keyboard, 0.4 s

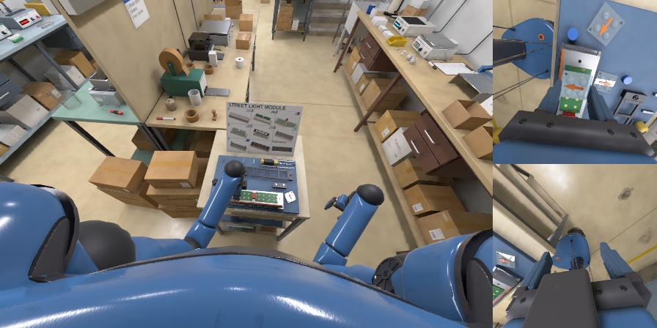R 414 746 208, 0 100 0, 79 0 -61, 94. L -43 760 313, 0 100 -1, 10 1 100, 49. Base. Camera 845, 0 84 54, 100 0 0

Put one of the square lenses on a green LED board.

L> f12 x11
